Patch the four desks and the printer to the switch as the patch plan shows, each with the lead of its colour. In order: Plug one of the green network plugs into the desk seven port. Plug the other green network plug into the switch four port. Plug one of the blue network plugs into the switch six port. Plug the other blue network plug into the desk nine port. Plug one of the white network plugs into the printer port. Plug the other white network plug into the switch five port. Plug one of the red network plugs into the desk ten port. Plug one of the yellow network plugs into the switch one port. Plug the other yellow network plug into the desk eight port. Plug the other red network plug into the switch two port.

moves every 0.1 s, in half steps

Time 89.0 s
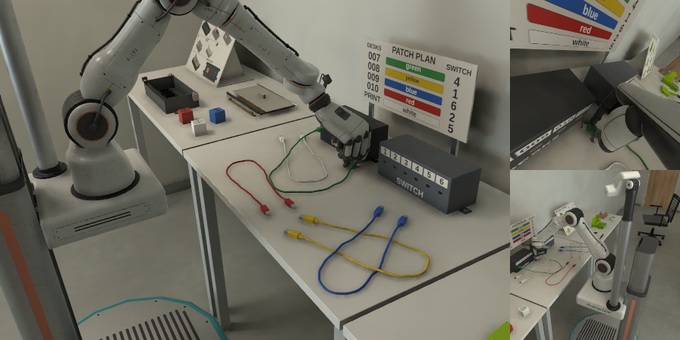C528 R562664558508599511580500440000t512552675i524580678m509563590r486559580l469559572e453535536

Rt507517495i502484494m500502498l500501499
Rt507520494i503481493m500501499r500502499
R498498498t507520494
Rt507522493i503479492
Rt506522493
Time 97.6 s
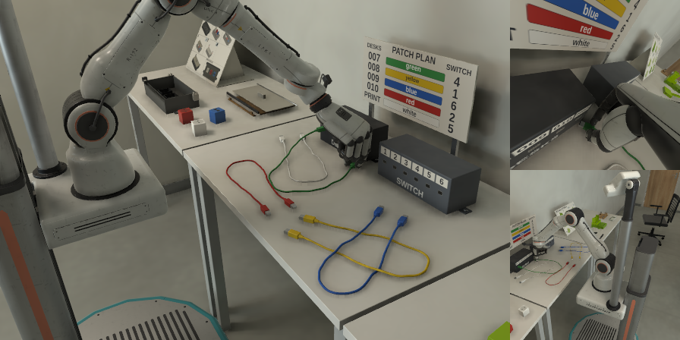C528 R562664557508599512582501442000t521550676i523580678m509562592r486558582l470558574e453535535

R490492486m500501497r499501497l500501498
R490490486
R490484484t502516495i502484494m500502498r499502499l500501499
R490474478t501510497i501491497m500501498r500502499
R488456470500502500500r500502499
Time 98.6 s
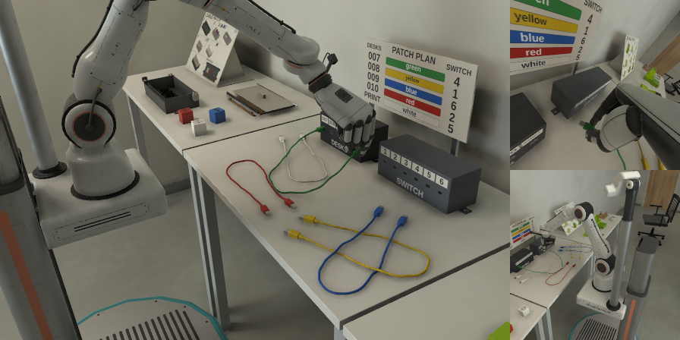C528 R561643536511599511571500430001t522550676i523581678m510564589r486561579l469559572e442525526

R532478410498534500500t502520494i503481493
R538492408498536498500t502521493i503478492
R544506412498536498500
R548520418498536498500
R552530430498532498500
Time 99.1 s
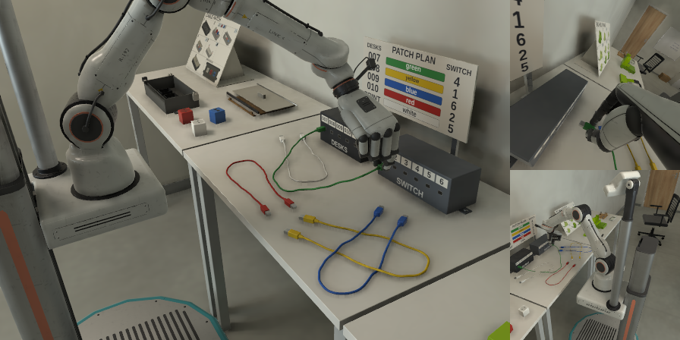C528 R573644512514599506545499411000t522550676i523581678m510564588r486561579l469559572e452531522

R552540450498526498500
R546542472498518498500
R536534492496510498500
R522520502
R508510504
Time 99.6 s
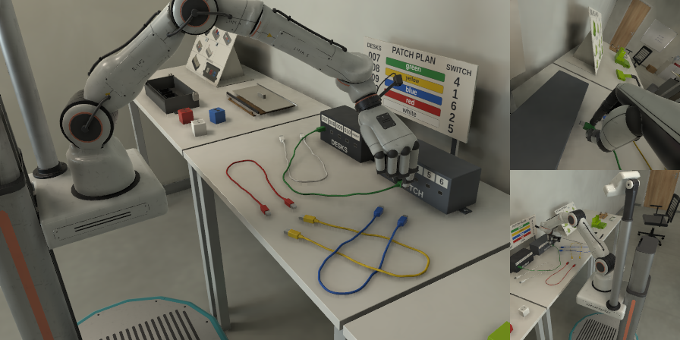C528 R583653507515599503534498406000t522550676i523581678m510564588r486561579l469559572e465543522

Rt502519494i503481493
Rt501513496i502487495
R498498502500500498500t501509498i502490497
Rt501510497
R498498500
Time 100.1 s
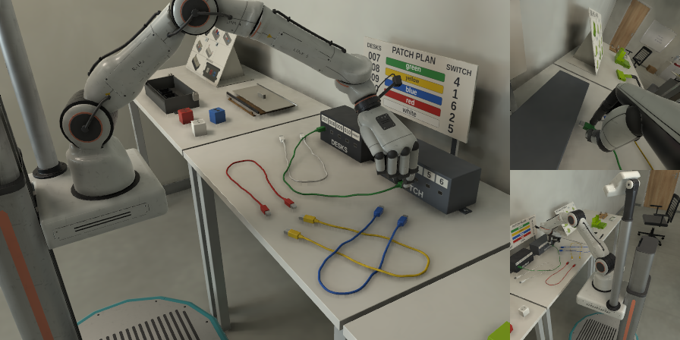C528 R583653507516599503534497406001t522550677i523581679m510564589r486561579l469559572e465543522

hold
hold
hold
hold
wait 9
Ri501488496
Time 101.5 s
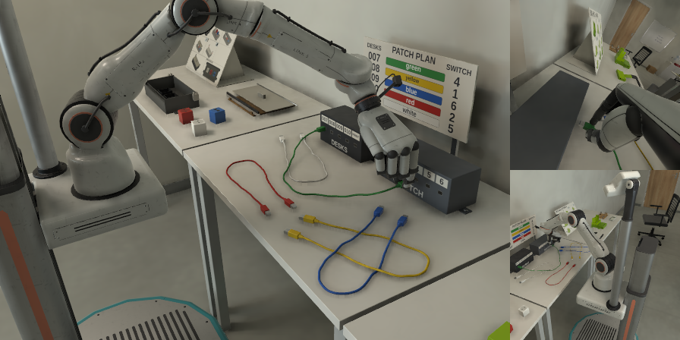C528 R583653507516599503534497406001t522550676i523581679m510564589r486561579l469559572e465543522

hold
Rt501511497
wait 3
R500498500500498500500
R504498502500496500500
R508498504500494500500
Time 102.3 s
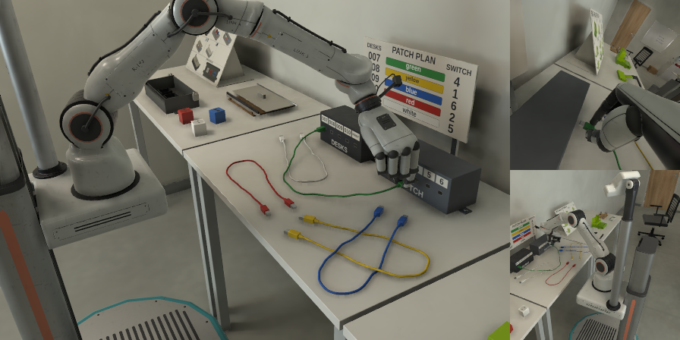C528 R583653508516599503535498406001t522550676i522581679m510564588r486561579l469559572e465544522

R508498506500494500500
R508498506
R506496504500498498500
R506496504
R504498504
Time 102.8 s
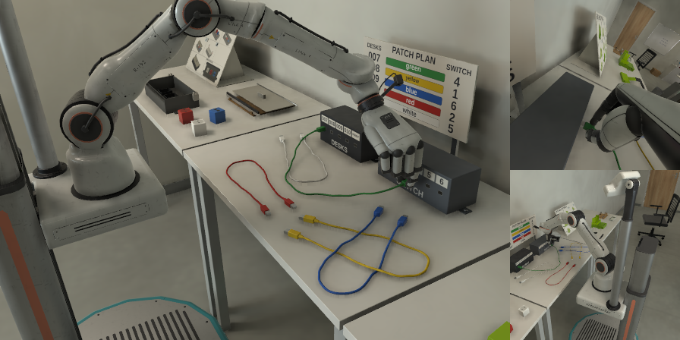C528 R586653509516599504538497408001t522550676i522581679m510564588r486561579l469559572e466545522

R504500504
R504498502
R506496502
R506496504
R506498504t502513496i502486495
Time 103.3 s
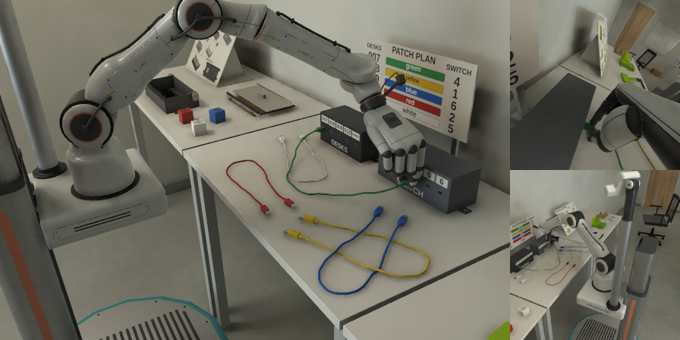C528 R587653510516599504538497408001t520550676i522581679m510564588r486561579l469559572e467546523

R498498500t503517495i503482494
Rt503518494i503481493
hold
hold
hold
hold
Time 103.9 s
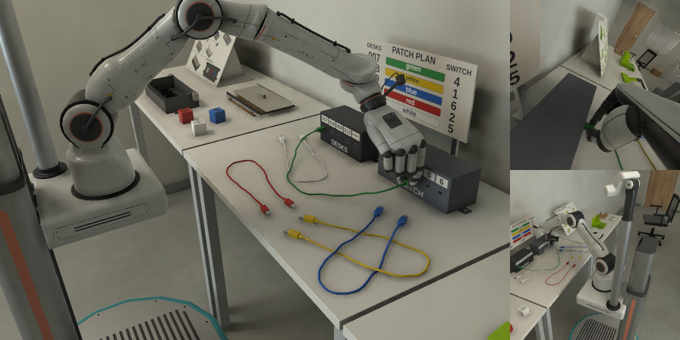C528 R587653510516599504538497408001t522550676i523581678m510564588r486561579l469559572e467546523

Rt502516495i503484494
Rt502520493i503480492
Rt503524492i504476491
Rt503527490i505473489
Rt503530489i505471488
hold
Rt503528489i503470487
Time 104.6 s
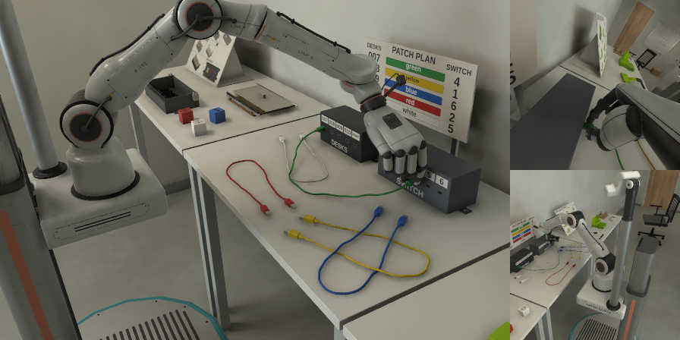C528 R587653509516599504538497407000t523553676i534580679m509564588r486561579l469559572e467546522

Ri495469485
hold
Rt508528489i505470487
hold
hold
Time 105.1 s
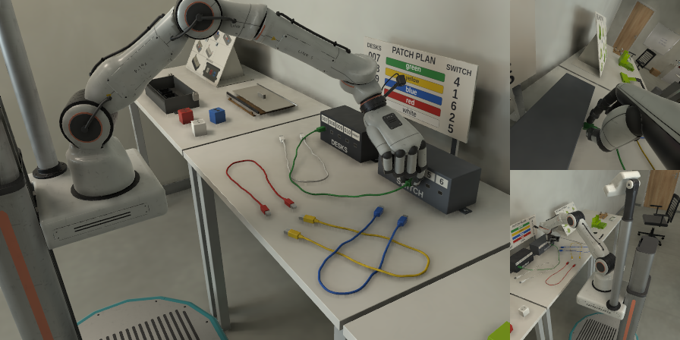C528 R587653508516599503537497407000t522553675i534580679m509564588r486561579l469559572e467546522

R502498506502506500500t505526490i496469485
R504498508502512500500
R506498508500514500500t507526490
R508498506500514500500t511528489i503470487
R510500506500512500500t512529489i505472488
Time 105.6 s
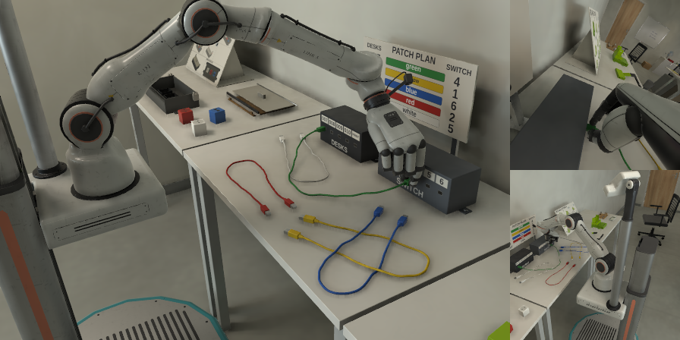C528 R588653510516599502527498404000t518551676i524580678m509564588r486561579l469559572e469550524

R510500506500510500500
R510500506500506500500
R512500506
Rt515529489
R510498504500500498500
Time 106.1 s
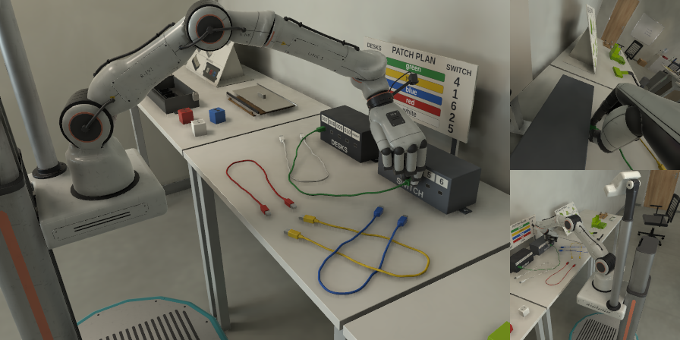C528 R589653510515599502523498403000t517551675i523580678m509564588r486561579l469559572e471553525

hold
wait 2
R508500504t517529489
hold
R510500506500504498500
R510500508500506498500
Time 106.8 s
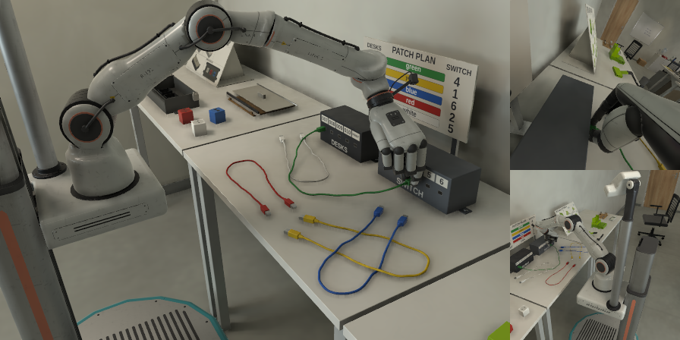C528 R589653511516599502522498402000t517551676i523580678m509564588r486561579l469559572e472554525

R508502506500506498500t507528489i505471487
R508502504500504498500
hold
hold
R500500502500500500500
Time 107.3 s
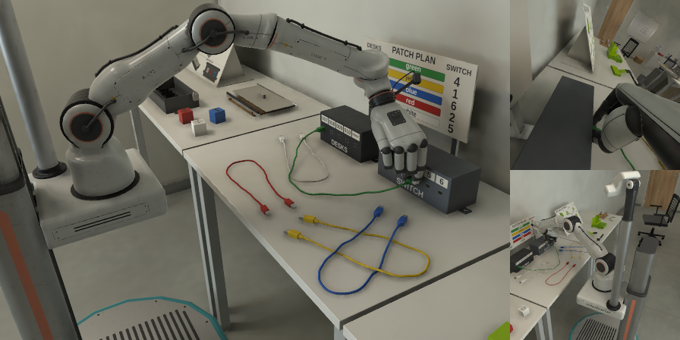C528 R590653511516599501518498402000t515552675i523580678m510564588r486561579l469559572e473556526

R496498500
R494498498
R494498498
Rt508522493i504477491
Ri504476491
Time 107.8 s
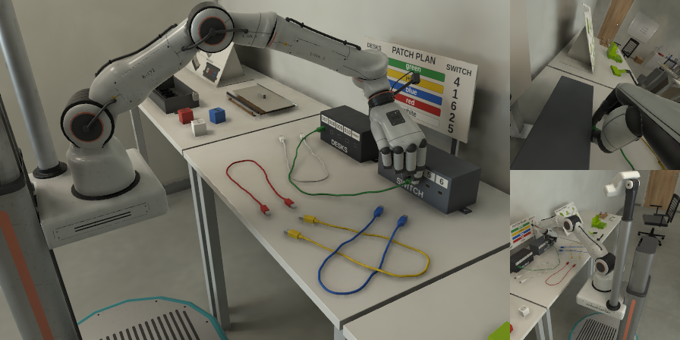C528 R590653511516599501519498402000t517551675i523580678m509564588r486561579l469559572e472555526

Rt508526491i504473489
Rt507519494i503480492
Rt505513496i502487495
R498496500t502505499i501496499
R498494500t500500499i500501500
Rt500499500i500501500
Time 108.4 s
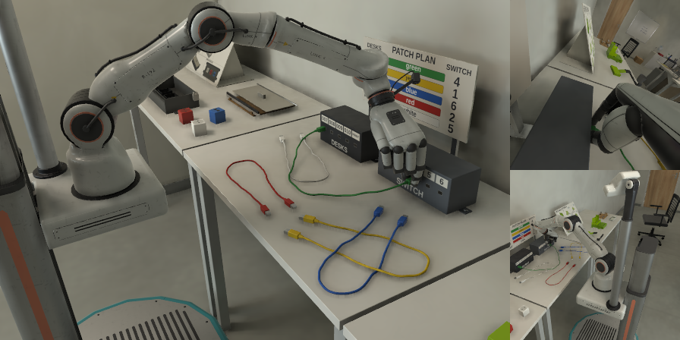C528 R589653511516599501518498402003t516549676i523581679m509564589r486561579l469559572e472555526

R498494498t500499500i500502500
R498490500t500499500i500502500
R498488500t501495500i499507500m500499502r500499502l500499502
Rt503495500m500500503
Rt504497501m500498510r500497508l501497507
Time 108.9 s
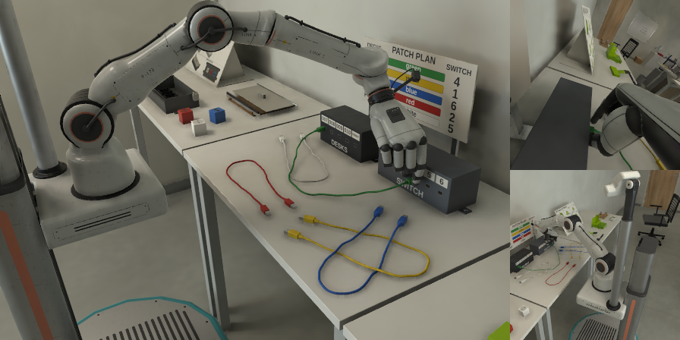C528 R589651511516599501518498402011t518543676i522588678m510563591r486560581l468558574e472554525

Rm500499507r500498505l501499504
Rm499499510r500496506l501498508
R496496498t501499500i499502499m499500507r500499507l501499506
R488482492t501493500i499507500m499500507
R480466482500496500500t501492500i499508500r500501505
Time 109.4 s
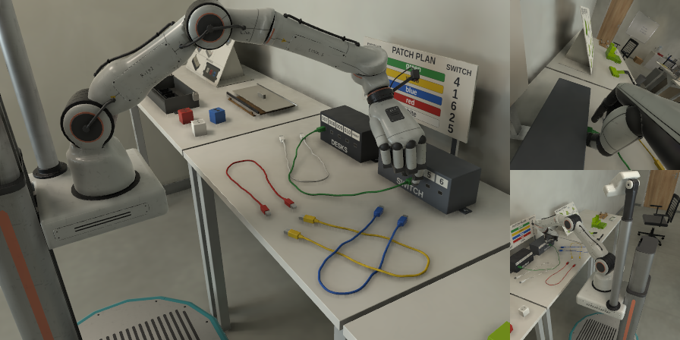C528 R588649510516599501519498402016t521540677i522593678m509562604r486557592l470556584e471553525

R470452464502488500500l500500501
R460450446502482502500
R456456426502474502500
R454470418502466504500
R456484414502464504500l501500500
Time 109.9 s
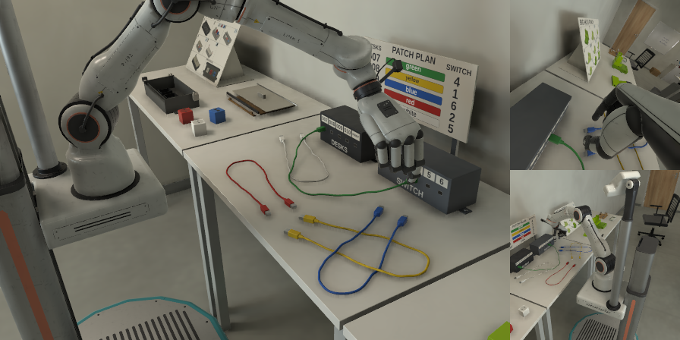C528 R578639493513599506542500409022t521536677i521597678m509562605r486557594l469556584e458535515

R460494418500464502500
R466504424500464500500
R470514428500466500500
R476522440500468500500i501500500
R482528456500470498500
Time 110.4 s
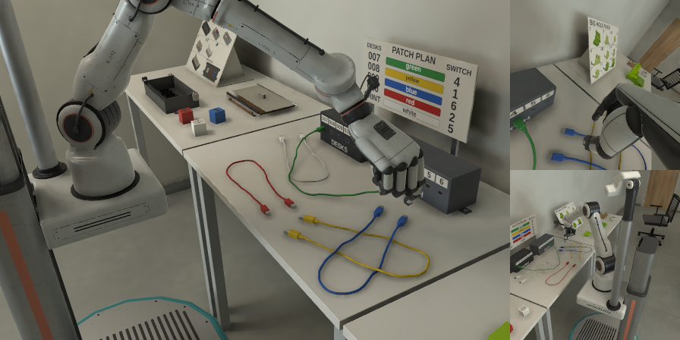C528 R570643475509599510569501427023t521536677i522597678m509562605r486557594l470556584e449528504

R490530474500478498500
R496528488500484500500i499500500
R500514496
R500502500500498498500
hold
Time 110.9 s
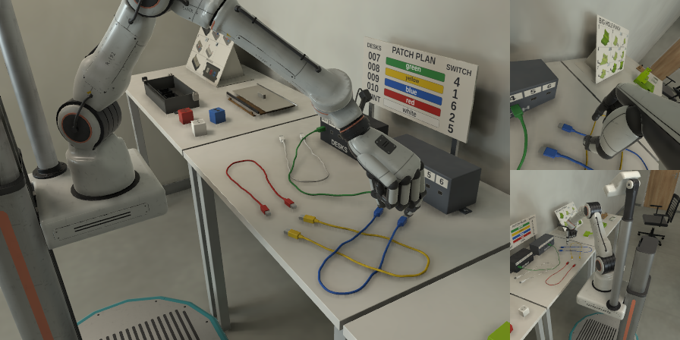C528 R569648472509599511576501435023t521536677i522597678m509562605r486557594l470556584e450529501

hold
hold
hold
R496498502
hold
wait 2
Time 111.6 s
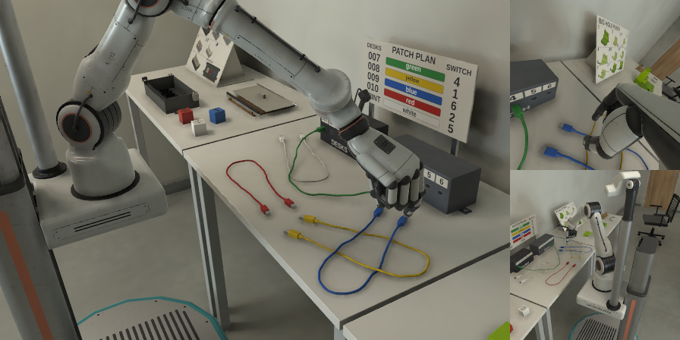C528 R569648472509599511576501435023t521536677i522597678m509562605r486557594l470556584e449529501

R506502512
R516508522498498500500
R522522534498494500500
R524536536500492500500
R520546532
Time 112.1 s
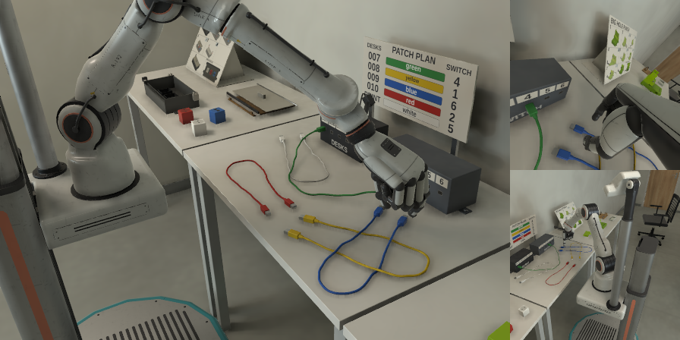C528 R574655480508599511579501438023t521536677i522597678m509562605r486557594l470556584e454532503

R512546524502498498500
R504536512500498498500
R500524504
R500512500
hold
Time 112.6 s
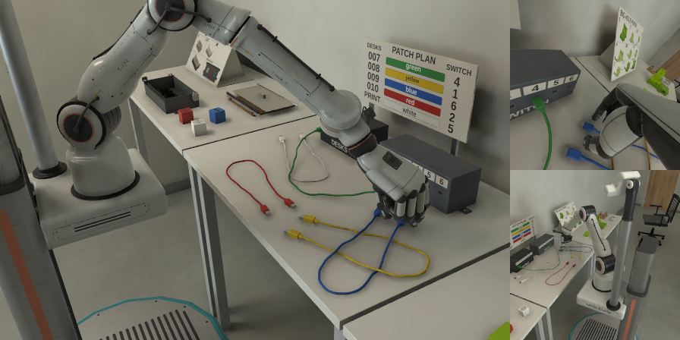C528 R576663482508599511579500439023t521536677i522597678m509562605r486557594l470556584e459537503

hold
hold
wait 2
R500500500
R500500498500498500500
R500502498
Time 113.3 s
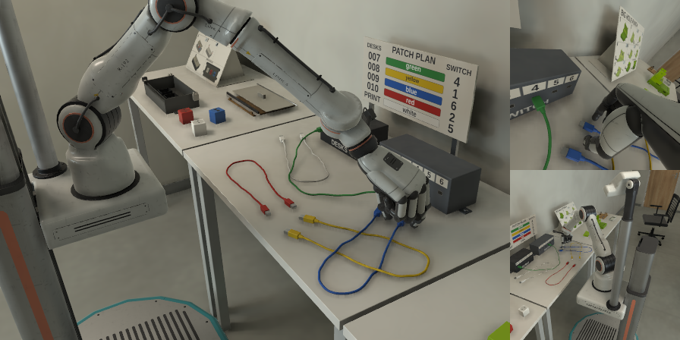C528 R576663482508599511580501439023t521536677i522597678m509562605r486557594l470556584e459537503

hold
R498502500
R498502500
R498502500
R498498500
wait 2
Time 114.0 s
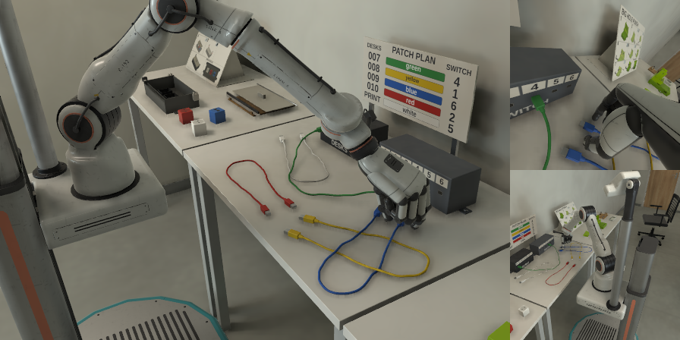C528 R576664482508599511580501440023t521535677i522597678m509562605r486557594l470556584e460538503

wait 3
Rt500503500i500497500
Rt500505500i500494500
hold
R498500500t500505500i500494500
Rt500505500i500493500
Rt500505500i500493500
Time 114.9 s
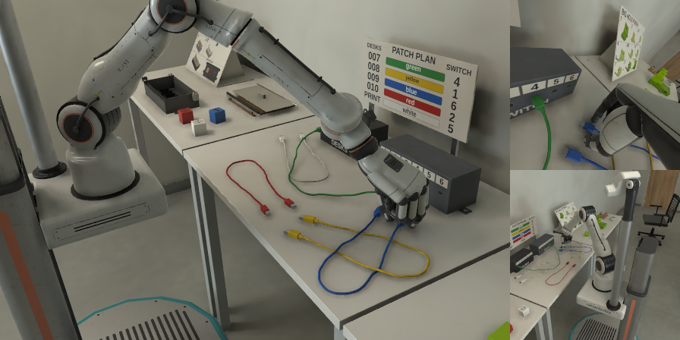C528 R576664482508599511580501440013t521541677i522589679m509562605r486557594l470556584e460538503

Rt500505500i500493500
Rt500505500i501493500
Rt500506500i501493500
Rt500506499i501493499
R498500500t499504499i500496499
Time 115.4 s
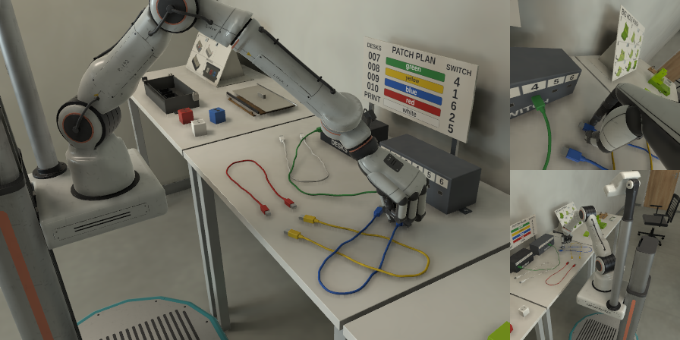C528 R576664482508599511580501440003t522546677i523580679m508562605r486557594l470556584e460538503

Rt500509497i501491497m500500499r500500499l500500499
Rt501516495i503484494m500500496r500500496l500500496
Rt502523493i504477491m500500495l501500496
Ri504478491m500500495r500500496l501501496
Rt502522493m501500495r500500496l501501496
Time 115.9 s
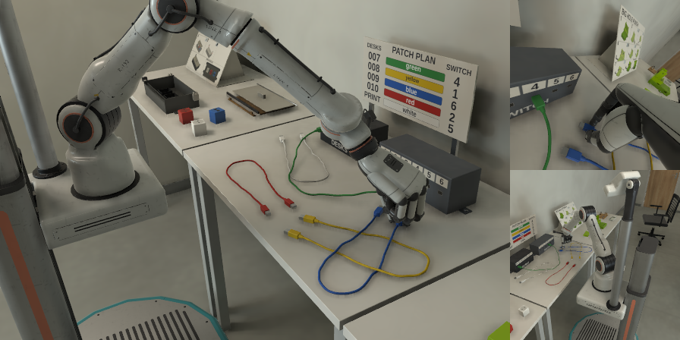C528 R576664482508599511580501440001t522548677i523578678m509562600r486557590l470556580e460538503

Rm501500496r500500496
Rm500500496r500501496l500501497
Rm500500496r500501496l500501497
hold
R498496500m500500496r499501496l500501497
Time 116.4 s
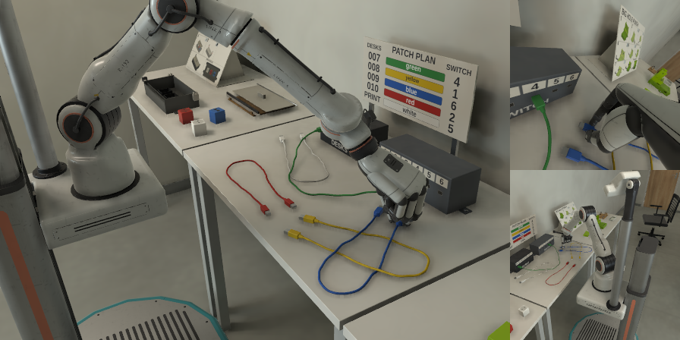C528 R576664482508599511580501440001t522548677i524578678m509562594r486558584l470558575e460538503

R498482502
R498464504500502498500m500501497r499501497l500501498
R502446504500512498500t502520494i503481493m500501497r500502498
R506440502502522498500t502514496i502486495m500502498l500501499
R512448504502530498500t501511497i501489496m500501498r500502499
